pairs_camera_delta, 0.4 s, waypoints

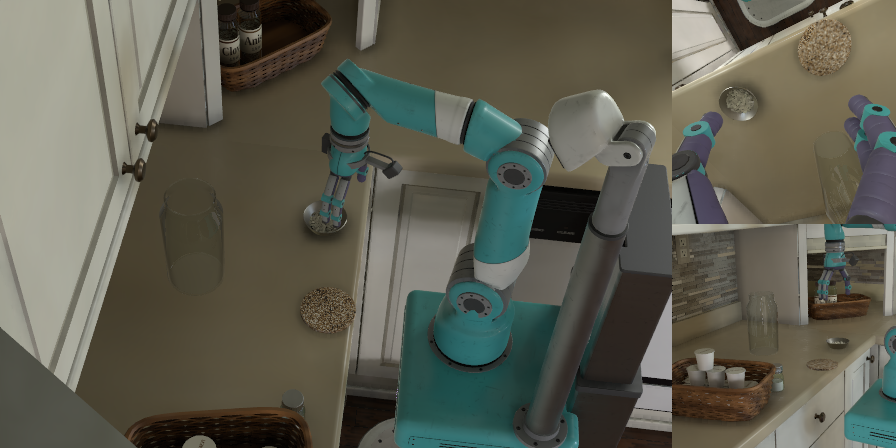R 17 -44 1801, -2 67 74, -46 65 -60, 94, tips 0 -54 123, 10 54 124, -10 54 124. Camera 1533, 4 -66 -75

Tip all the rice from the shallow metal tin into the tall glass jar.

position x=-4 y=-3 z=+33 rotation rx=-2.2 ry=+20.4 rz=+21.7 grip=-15 thumb thumb_x=+0 thumb_y=+12 thumb_z=+1 index index_x=+0 index_y=-9 index_z=+1 middle middle_x=+0 middle_y=-9 middle_z=+1
